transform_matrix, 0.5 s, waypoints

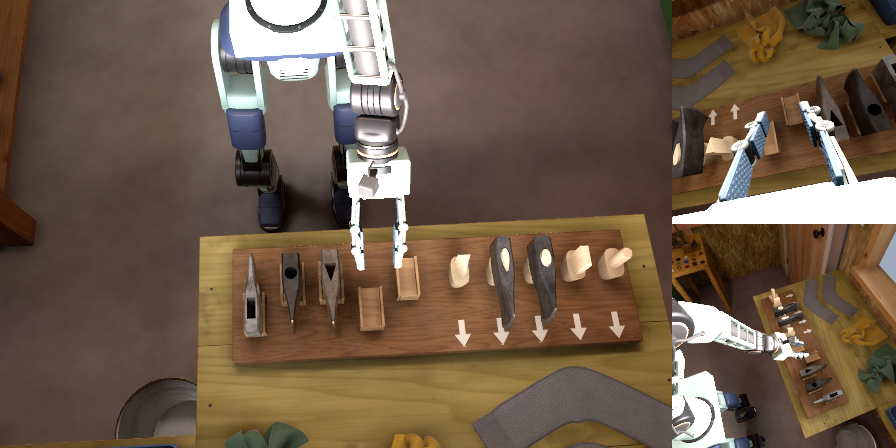R 508 132 193, 66 0 -75, -1 -100 0, 49. Base. Camera 844 41 1262, -35 2 -94, 6 100 0
matrix: 0.753 -0.006 0.658 0.508 -0.005 -1.000 -0.002 0.132 0.658 -0.002 -0.753 0.193; gripper: 0.049
base: 0.000 0.000 0.000

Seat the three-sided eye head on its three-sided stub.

matrix: 0.728 -0.005 0.686 0.509 -0.004 -1.000 -0.002 0.049 0.686 -0.001 -0.728 0.159
